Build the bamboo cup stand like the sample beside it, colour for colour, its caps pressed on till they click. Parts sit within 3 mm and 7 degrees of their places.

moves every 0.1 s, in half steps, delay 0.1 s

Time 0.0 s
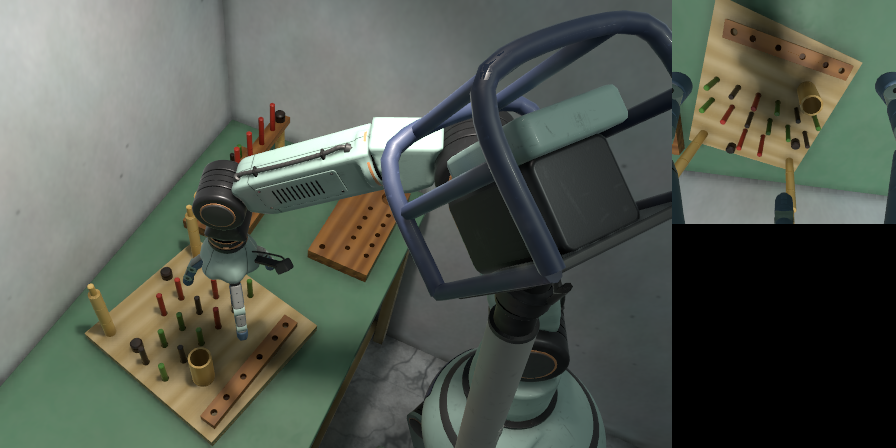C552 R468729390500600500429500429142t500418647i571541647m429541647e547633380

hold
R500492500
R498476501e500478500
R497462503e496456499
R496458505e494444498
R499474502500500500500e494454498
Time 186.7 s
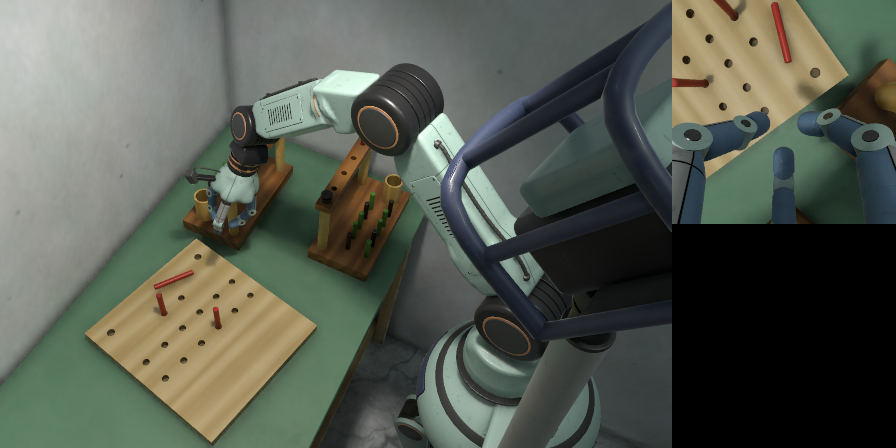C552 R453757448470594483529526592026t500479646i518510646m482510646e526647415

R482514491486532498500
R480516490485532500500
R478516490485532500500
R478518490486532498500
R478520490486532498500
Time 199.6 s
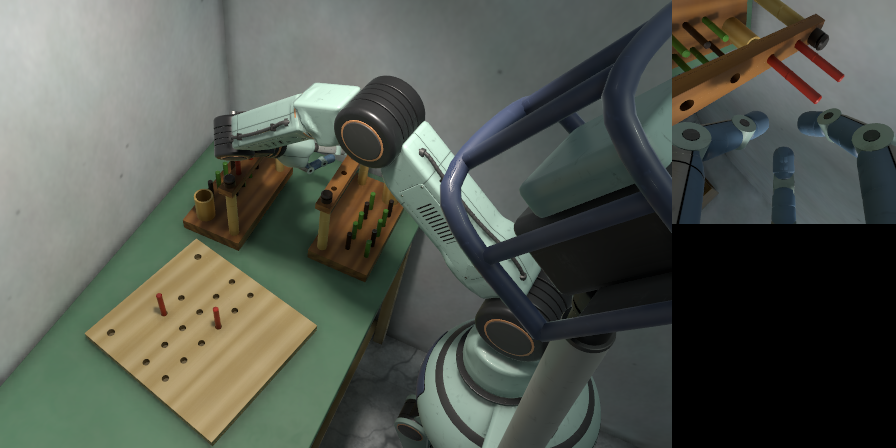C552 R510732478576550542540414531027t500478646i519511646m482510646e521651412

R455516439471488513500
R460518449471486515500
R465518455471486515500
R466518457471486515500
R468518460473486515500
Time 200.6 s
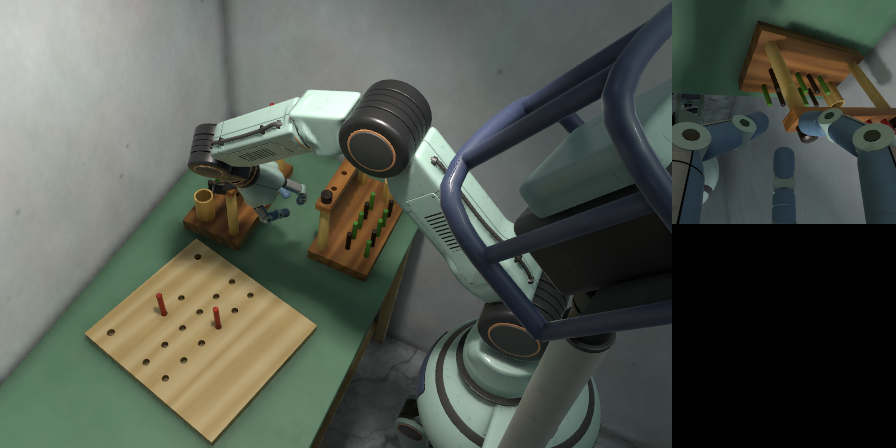C552 R487743450547584525542453578028t500478646i519511646m481511647e523643401

R469520462478482521500
R468520460478482521500
R466520457479484521500
R466522457481484522500
R463524454481482524500
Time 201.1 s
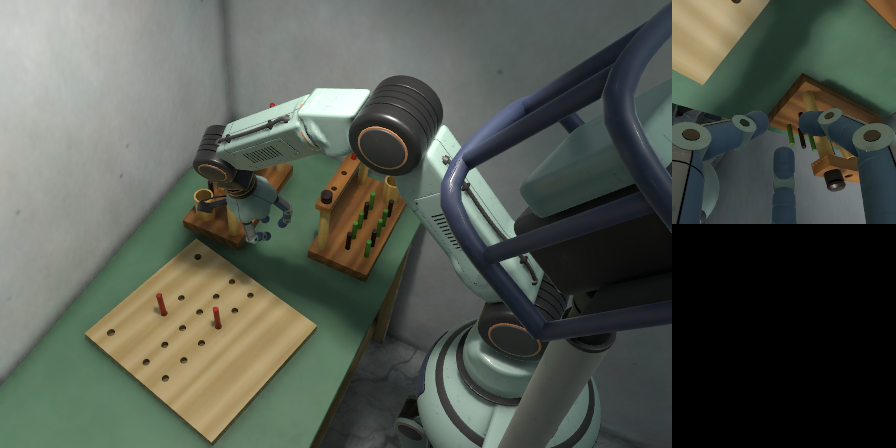C552 R478749438527595513534478591028t500478646i519511646m481511647e525640399

R460528449483482524500
R454532441485484525500
R448538433487486525500
R444544428490488520500
R443548430494492513500
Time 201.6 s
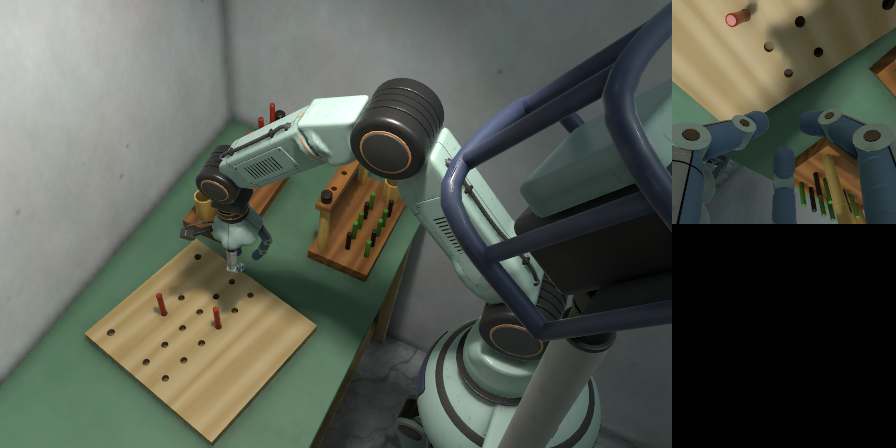C552 R465758423504600502522497597028t500478646i519511646m481511647e523641396

R449552438496496507500
R460554451
R475548470
R489534487
R499518498
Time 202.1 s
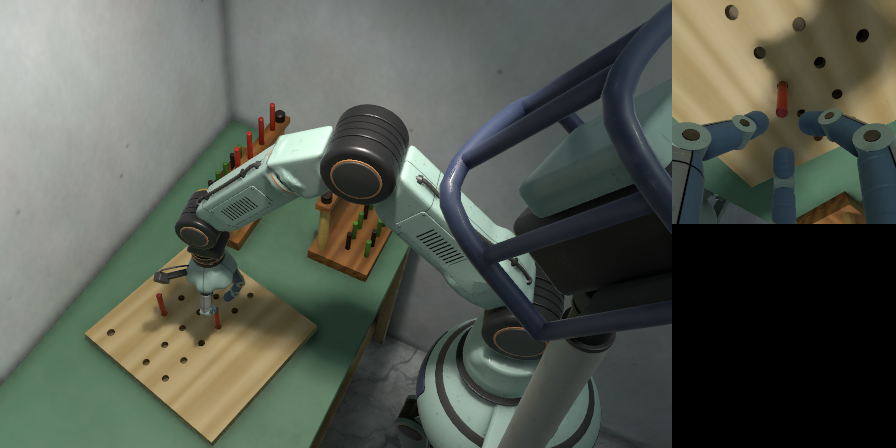C552 R454770410501600500519500598028t500478646i519511646m481511647e515648393

R500506500
hold
hold
R500514500t500504500i496498500m505497500
R499530502
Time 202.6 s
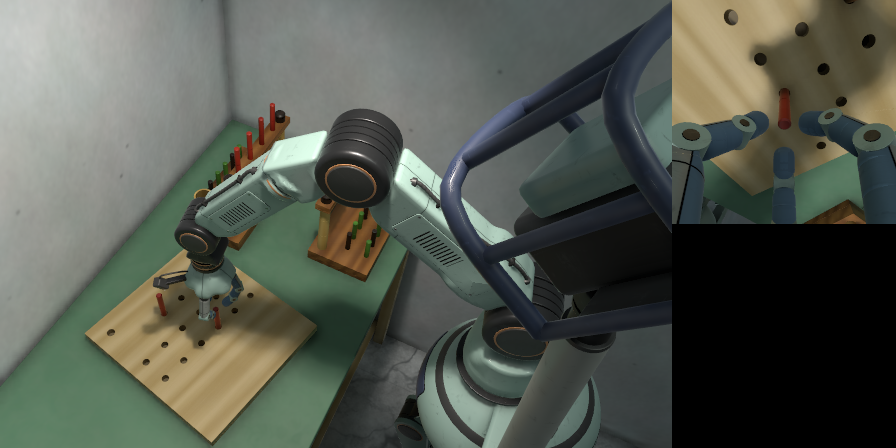C552 R454773409500600500519500598027t500478646i518511646m482510647e513650393

R499530502t500504500i496498500m505497500
R500522500t500504500i496498500m505497499
Rt500504500i496498500m505497499
R500504500t500504500i496498500m505497500
Rt500504500i496497500m504498500
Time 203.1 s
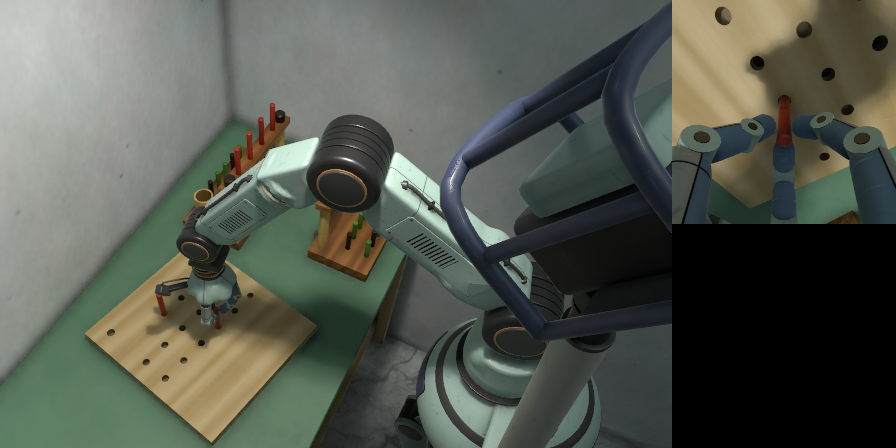C552 R454778409500600500520500598013t500485646i513508647m489506646e511653394

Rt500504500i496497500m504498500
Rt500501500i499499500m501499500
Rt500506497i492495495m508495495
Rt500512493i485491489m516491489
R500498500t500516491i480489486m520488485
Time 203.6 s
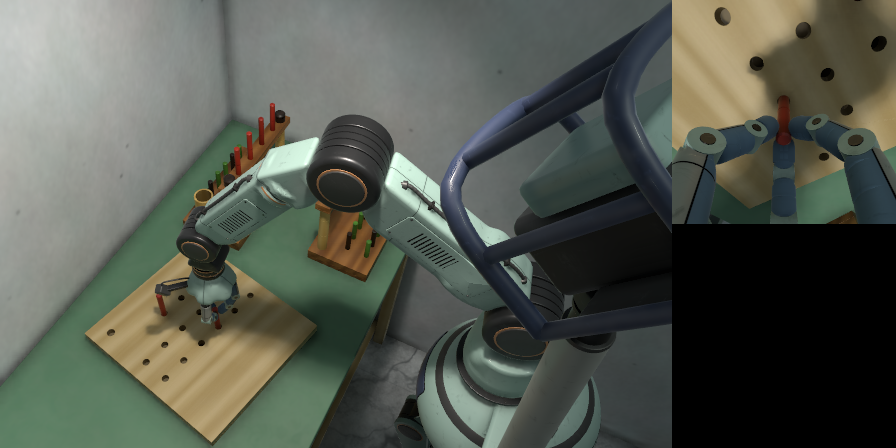C552 R454778409500600500520500598007t500487646i510506646m492505646e511653394

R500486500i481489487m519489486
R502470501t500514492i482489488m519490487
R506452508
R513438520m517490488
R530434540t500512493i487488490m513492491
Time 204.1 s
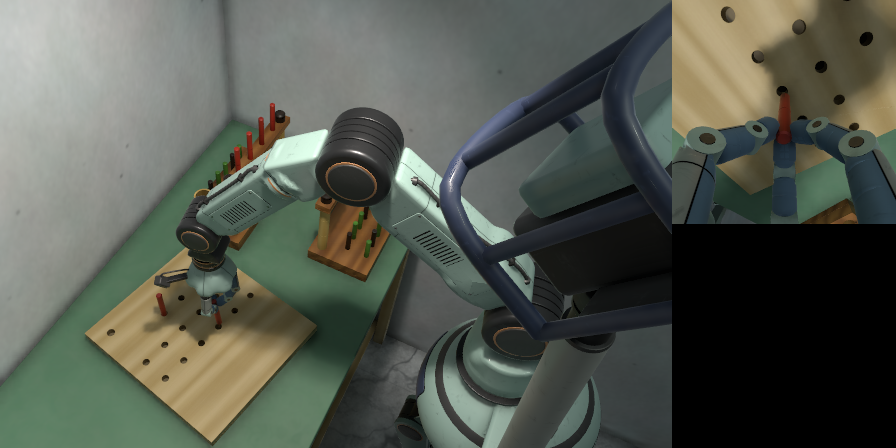C552 R455769411500600500520500598001t500489645i507508645m497502643e516647393

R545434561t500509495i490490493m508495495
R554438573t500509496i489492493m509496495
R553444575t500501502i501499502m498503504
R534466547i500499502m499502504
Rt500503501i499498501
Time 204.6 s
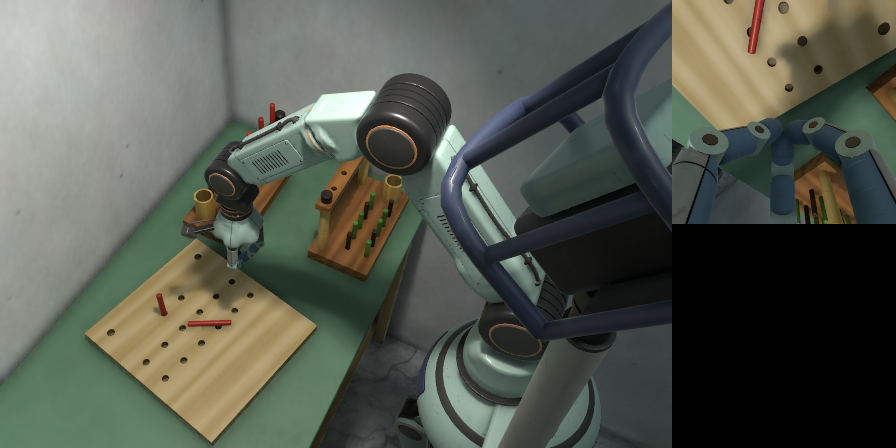C552 R467754428499600500519500598001t500489647i509506647m496502645e528637398

R500502500t500506500i496497500m501500501
R498500499500500500500t500503499i499499499m497502500
R494492498t500488499i511506499m486508500
R487482496t500487499i511506499
R463486490
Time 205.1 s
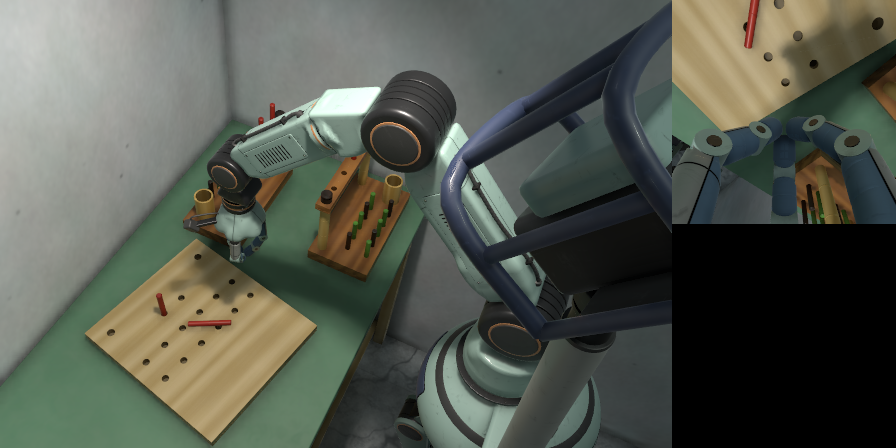C552 R466752428500600500519500598017t500483647i514508646m487508647e528637398

R438498483500498500500
R430510482500488500500
R436514484500476500500
R450516486500470500500
R462514489500466500500
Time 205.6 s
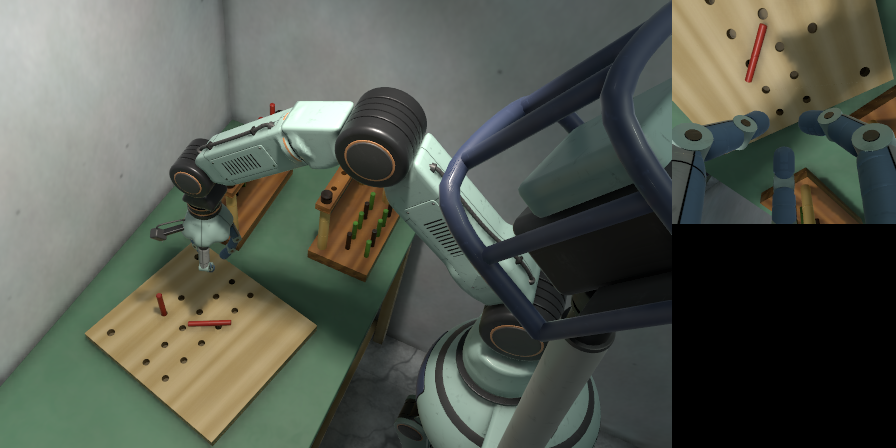C552 R451753424500600500508500600027t500478647i519511647m481511647e520644397

R467512491499464502500
R469512491499464502500
R469514491500464500500
R471514494500464500500
R471514494500466500500
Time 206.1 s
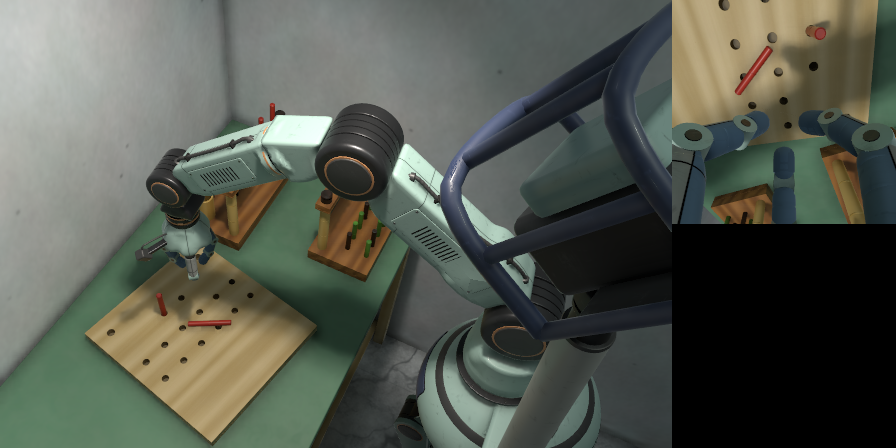C552 R442757421500600500474500597027t500478647i519511647m481511647e514651397

R469514491499466502500
R462520489499466502500
R456526487500466500500
R448538485502476501500
R442550486502490501500
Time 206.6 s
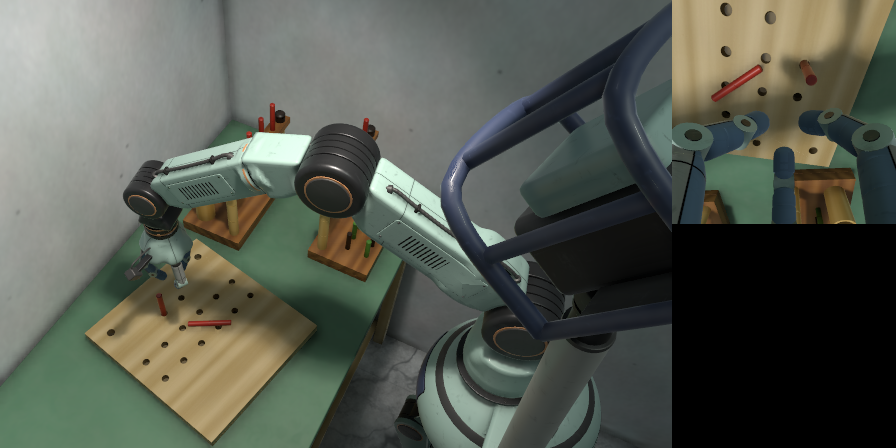C552 R431764418500600500445500583027t500478647i519511647m481511647e505663396

R454550487
R475540493499500502500
R492524498
R500510500
hold
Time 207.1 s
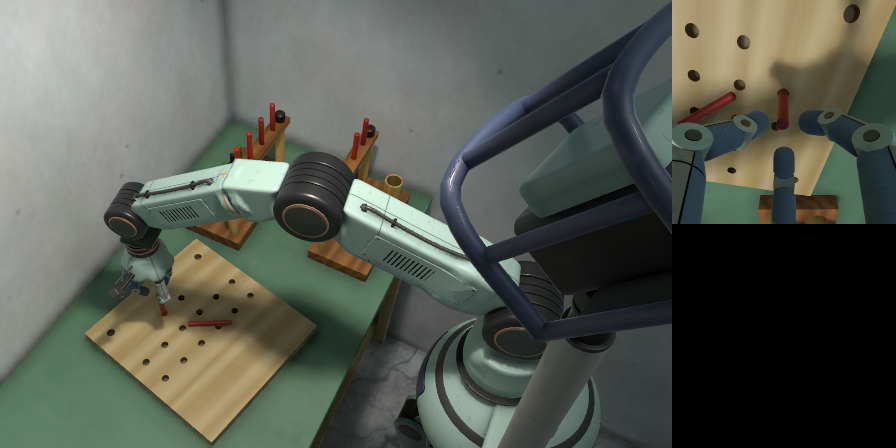C552 R424772416500600500444500583027t500478647i519511647m481511647e500673395

hold
R500518500t500503500i497499500m503498500
R502536501t500506500i495498500m505497500
R502538501
R500528500t500506500i495497500m505497500
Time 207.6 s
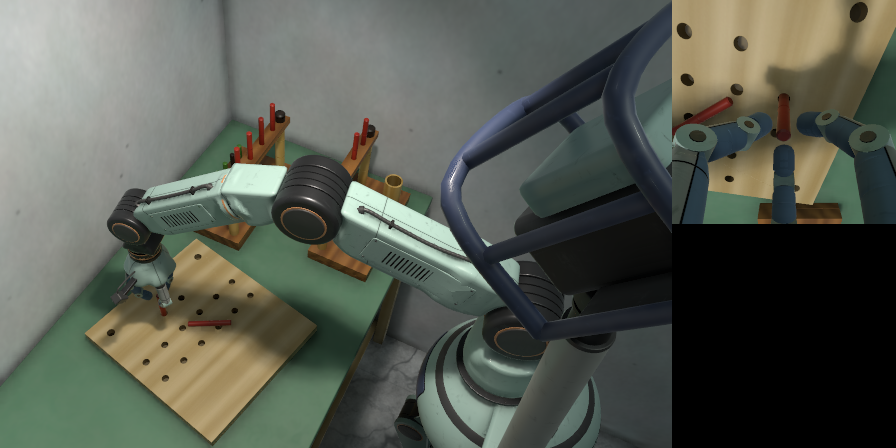C552 R424777416500600500444500583021t500482647i516510647m484509647e499675396

R500516500t500506500i495497500m505497500
Rt500506500i495497500m505497500
Rt500506500i495497500m505497500
Rt500502499i498499499m502499499
Rt500507496i491494494m510495494
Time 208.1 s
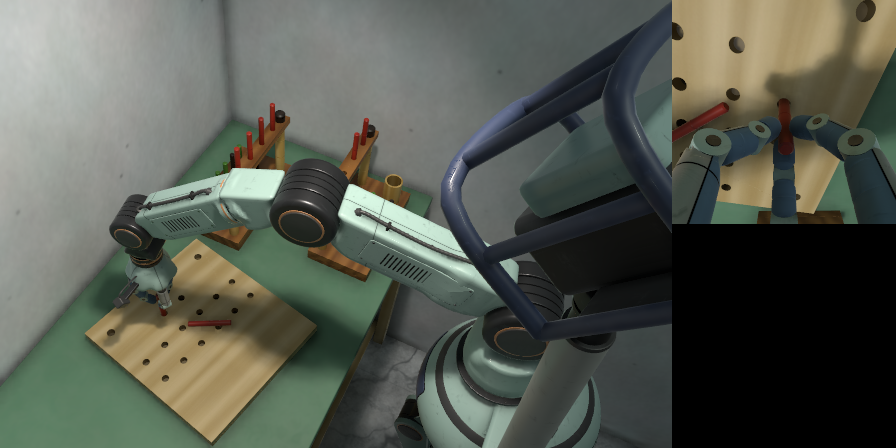C552 R424780416500600500444500583009t500489648i512507648m489506648e498677396

Rt500512492i484490489m517490488
Rt500516490i479488485m521488485
R500498500i480489486
R500486500i480489487
R500470500t500515492
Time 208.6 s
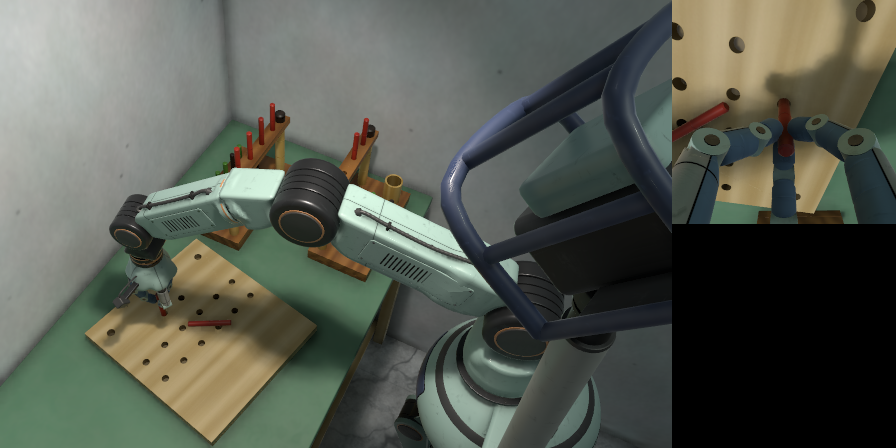C552 R424779416500600500444500583006t500490646i510506646m490505646e499676396

R507452504
R517442513
R539434530
R561432542
R573436550
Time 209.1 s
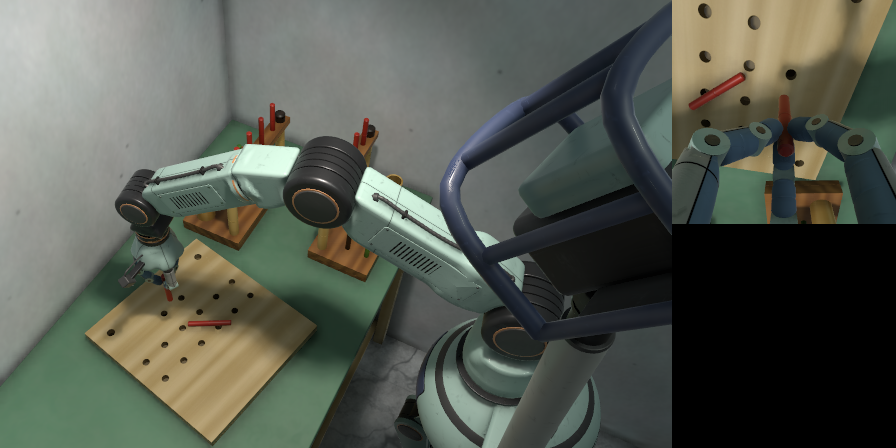C552 R432763422499600500444499583006t500490646i510506646m490505646e506662398

R576444553
R578448555501498498500
R578450555
R578450555
R580450556
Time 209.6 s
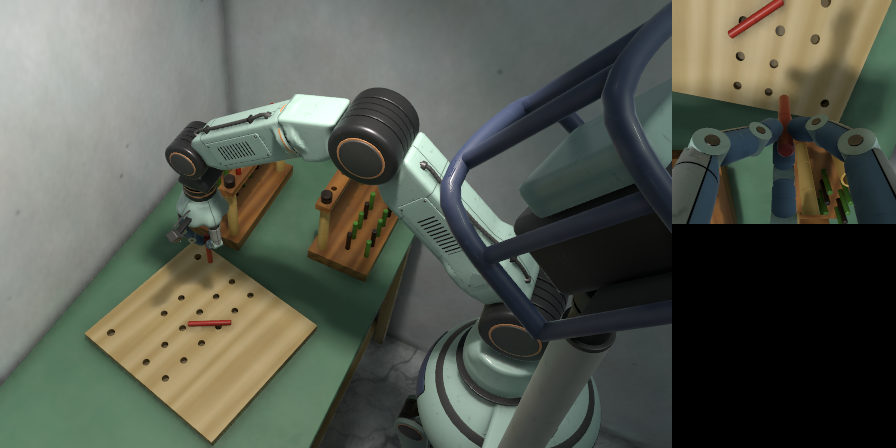C552 R453749437499600500443499582006t500490646i510506646m490505646e522645402

R580450556499498498500
R580450556
R579450558
R580450556
R580452556
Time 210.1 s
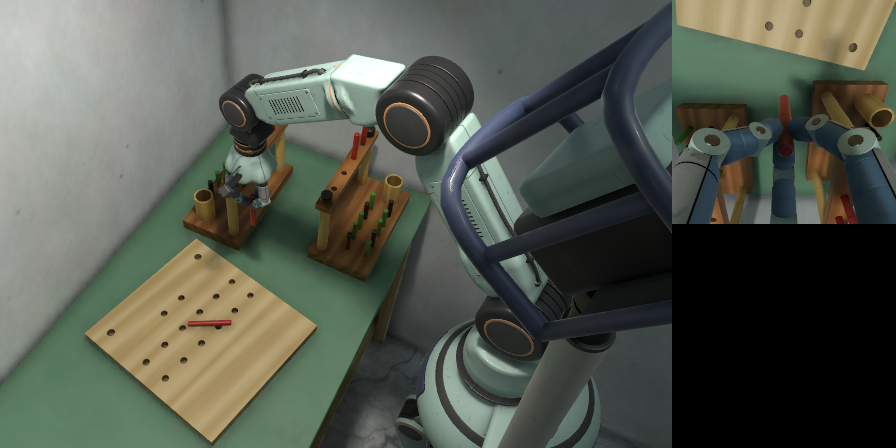C552 R473737450500600500442500582006t500490646i510506646m490505646e534636405

R580452556
R582454556501498498500
R582458554
R586468549
R587480543
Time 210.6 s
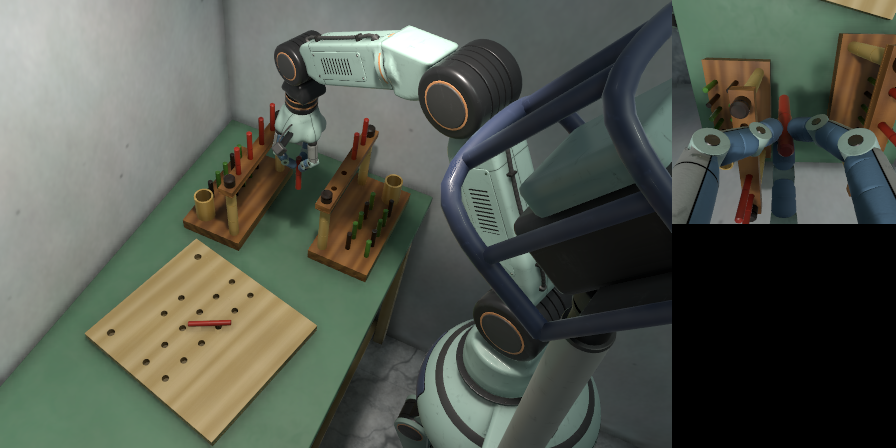C552 R496725465500600500442500581006t500490646i510506646m490505646e547629406

R579502531
R564524516
R538534507
R514532502500500500500
R502520499
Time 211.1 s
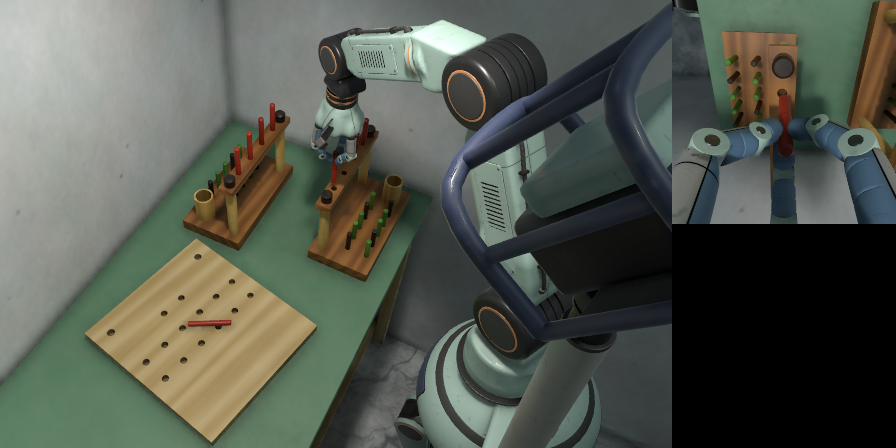C552 R512729471500600500441500581006t500490646i510506646m490505646e554626407

hold
hold
hold
R500502500
R501506502
R503510503
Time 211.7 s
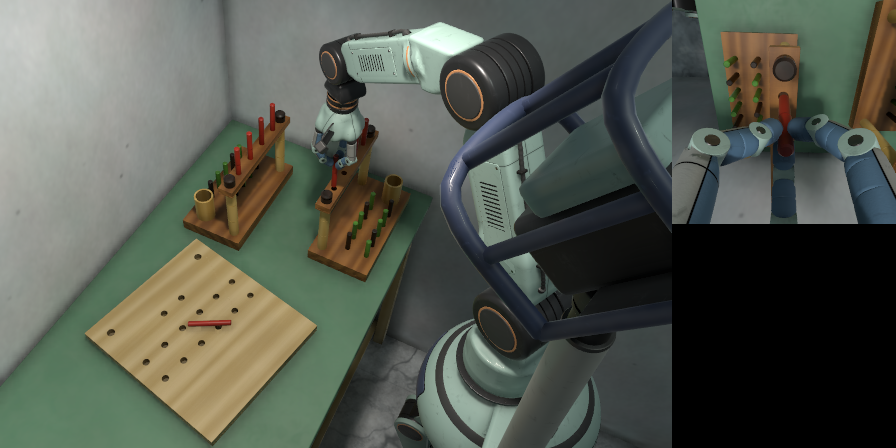C552 R512731471500600500442500581006t500490646i510506646m490505646e554627408

R502512501
R500512500
R500512500
R500510500
R501510498502500501500
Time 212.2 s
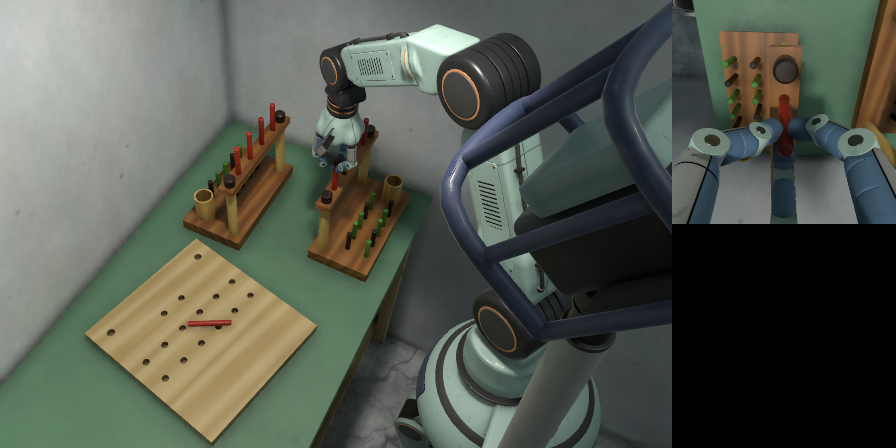C552 R513734471500600500442500581006t500490646i510506646m490505646e553627409

R501512498
R501512498502500501500
R501510498502500501500
hold
Rm521490486
